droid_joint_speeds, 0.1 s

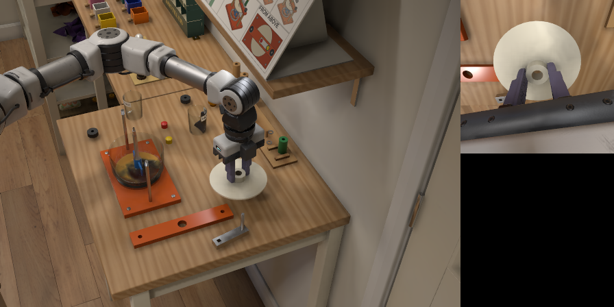R joints -31 88 87 94 92 93 15, 765 -151 80, 1 0 -100, 98 22 1, 32. Torso joints 665. Base. Camera 344 -1037 1028, 30 68 -67, 92 -40 2

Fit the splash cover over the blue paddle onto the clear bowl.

[-0.42, 0.16, -0.18, 0.74, -0.18, 0.16, -0.72, 1.00, 0.000, 0.000, 0.000, 0.00]
